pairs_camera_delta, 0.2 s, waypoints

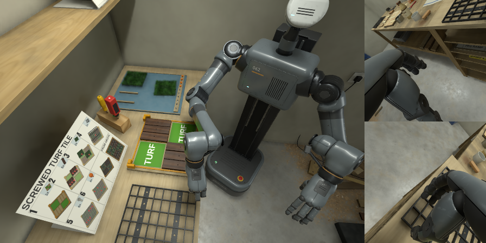R 64 253 741, -1 46 89, 8 88 -46, 55, tips 17 11 123, 27 82 124, 6 83 124, -13 40 67. L 416 285 664, 0 63 77, 63 -60 49, 96, tips 17 13 122, 29 -106 123, 6 -107 125, -18 -107 121. Base. Camera 1726, 0 -63 -77

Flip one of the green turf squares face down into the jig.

R: position x=+0 y=-1 z=-1 rotation rx=-0.1 ry=+0.0 rz=+0.0 grip=+1 thumb thumb_x=+0 thumb_y=+0 thumb_z=+0 index index_x=+0 index_y=+0 index_z=+0 middle middle_x=+0 middle_y=+0 middle_z=+0 ring ring_x=+0 ring_y=+0 ring_z=+0 | L: position x=+0 y=+0 z=+1 | base forward=+2 left=+0 turn_left=-5.5
